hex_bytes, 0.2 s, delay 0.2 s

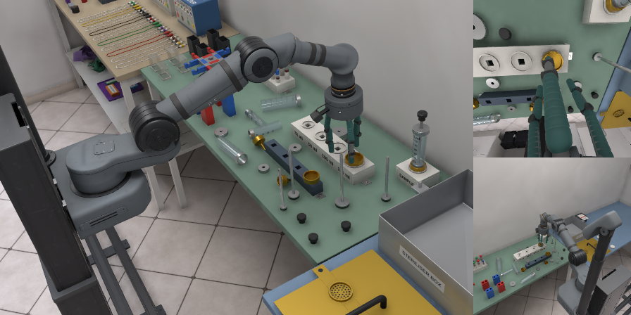R 186 971 1255, 3 100 3, 94 -2 -35, 70. Base. Camera 1069, -8 60 79, 99 13 0

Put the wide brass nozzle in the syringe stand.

6E867E7E18117D66B573F800800800
